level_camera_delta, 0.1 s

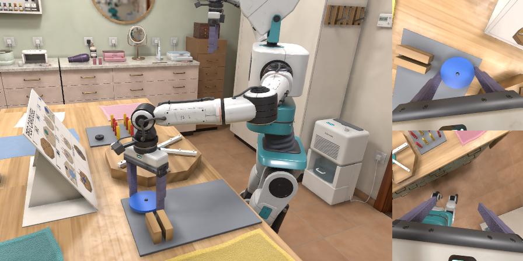R 89 192 1494, 0 100 0, 17 0 98, 128. L -121 534 745, 0 100 0, -80 0 60, 99. Base. Camera 1442, 2 38 92, 100 -5 0

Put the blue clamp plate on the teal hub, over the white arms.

L500496500500500500490
